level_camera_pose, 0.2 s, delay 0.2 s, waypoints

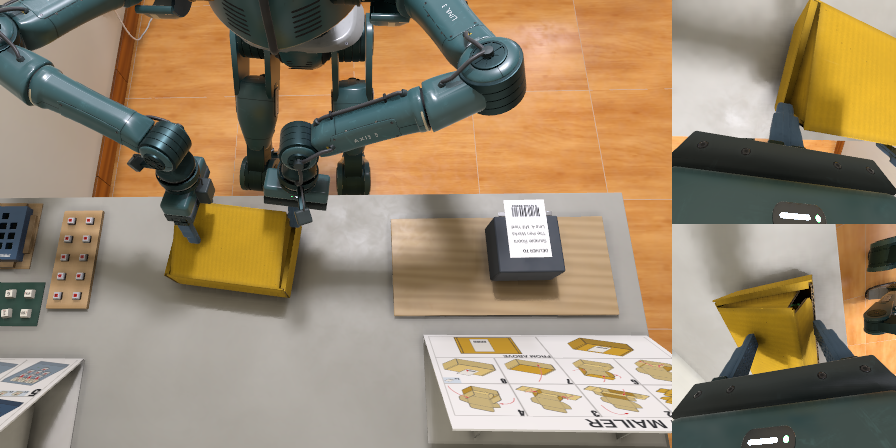R -297 874 310, -2 98 -22, 12 22 97, 78. L -117 893 310, -14 96 -26, -99 -12 10, 0. Base. Camera 985, -4 95 32, 100 4 0
R426719328498598478512522597078 L471723328486596474401488510000 B500500500

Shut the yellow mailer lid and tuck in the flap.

R426725330500600501513499599076 L474717327487596475401489509000 B501500500
